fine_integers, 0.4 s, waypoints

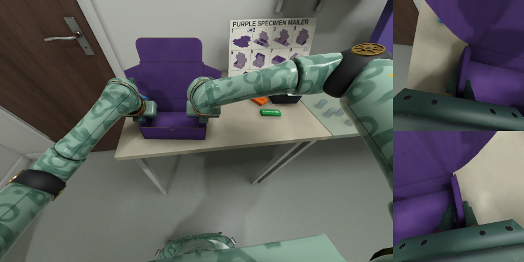R 579 -78 33, 49 -7 -87, -13 -99 1, 23. L 614 138 25, 49 -7 -87, -14 -99 1, 9. Base. Head -7 52. Camera 206 -9 422, 61 -7 -79, -12 -99 0
57873,-7830,3293,29900,-1864,7914,2312,61373,13827,2475,29898,-2071,7933,940,0,0,0,-1195,9082

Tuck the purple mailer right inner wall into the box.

57941,-8279,3103,29870,-1915,7867,767,61501,14192,2404,29802,-2085,8128,750,2,-4,-1,-1189,9080
